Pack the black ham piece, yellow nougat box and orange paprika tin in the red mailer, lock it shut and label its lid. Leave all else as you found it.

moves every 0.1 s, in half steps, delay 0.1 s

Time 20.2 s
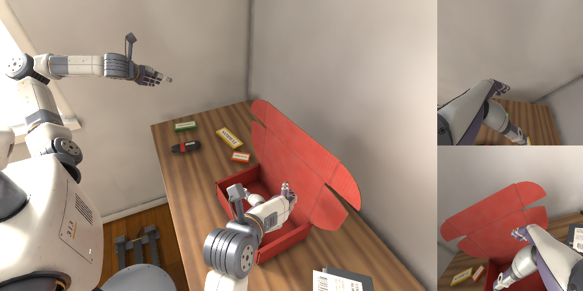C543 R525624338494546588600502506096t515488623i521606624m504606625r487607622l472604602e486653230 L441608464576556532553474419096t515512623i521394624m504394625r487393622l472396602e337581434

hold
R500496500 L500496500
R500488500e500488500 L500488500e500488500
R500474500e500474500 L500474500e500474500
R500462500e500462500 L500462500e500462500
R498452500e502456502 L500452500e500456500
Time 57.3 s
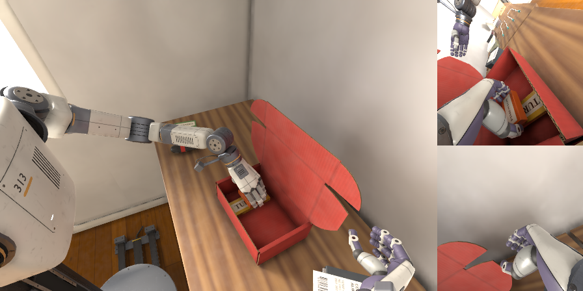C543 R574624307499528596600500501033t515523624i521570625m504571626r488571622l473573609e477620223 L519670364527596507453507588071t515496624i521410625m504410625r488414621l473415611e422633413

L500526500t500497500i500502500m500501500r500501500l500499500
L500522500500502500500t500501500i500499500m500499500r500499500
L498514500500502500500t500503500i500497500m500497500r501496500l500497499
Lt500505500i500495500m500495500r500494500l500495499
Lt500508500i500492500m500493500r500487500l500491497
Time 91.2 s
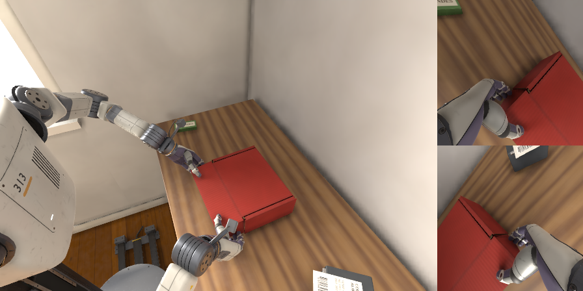C543 R501670336499549587565567463071t515504624i521590626m504590625r488590622l473591608e442654236 L477670392562553442484436425072t515498624i521411626m504411625r488410622l472408608e372621442

R500502500499500494500 L500502500504500498500
R502504502503500492500t499502500m499500500 L502506502505500491500t499497500
R502506502505500489500 L502508502507500487500t499497500
R502508502507500487500 L504508502507500487500t499496500
R504508502506500485500 L504508502507500487500e492506497
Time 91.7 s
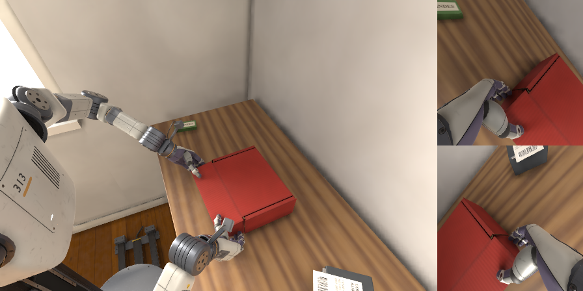C543 R501670336503549587569563463071t515504624i521590626m504590625r488590622l473591608e440654235 L477670392565552445481441422072t515498624i521411626m504411625r488410622l472408608e371622441

R504506502t499502500
Lt499495500
hold
hold
R500502500498500498500 L493484507
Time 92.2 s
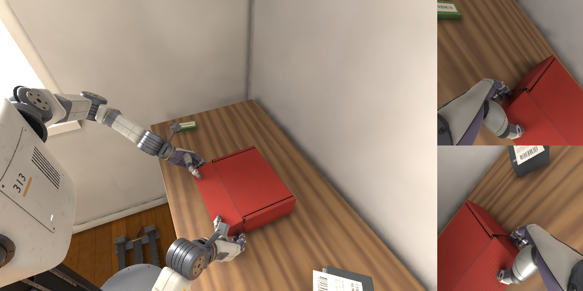C543 R502671336506546589573559465071t515503624i521590626m504590625r488590622l473591608e438654234 L477671392568550446478444420071t515497624i521411626m504411625r488410622l472408608e370623440

R502500500497502494500 L488464516502502500500t499496501i500505500m500506501r500506500l500505501
R502500502495502495500t498503501 L497452527510508499500t500500501i500511499m500512500r500512500l500512501
R500500502495502495500t498504501 L510454533518514502500t501502500i500511500m500512500r500512500l500512500
R502500502495502495500 L525460539525520503500i500512500m500512500r500512500l500511500
R502502502495502495500t498505500 L535466542527524503500t501503499i500512500m500512500r500512500l500511500
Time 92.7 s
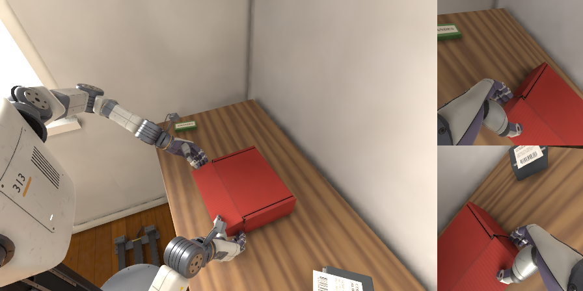C543 R502671336509548587574555462072t515503625i521590626m504590625r488590622l473591608e437655234 L477661398564555446472451417058t515495625i521422625m504422625r488422622l473421609e369616444

R502500502495502495500e504500502 L539470538527526503500t500502500i500512500m500512500r500512500l500511500
R500500502493502493500 L540474529527526503500t500495500i500501500m500500499r500505500l500505500
R502500502493502491500t498506500 L543476519527526503500t500487500i500501499m500499499r500503500l500503500
R502502502493502491500 L548478510526526501500t500488500i500503500m500503500r500502500l500502500
R502502502493502491500t498506500 L553480502528526501500t500486500m500504501e552498498
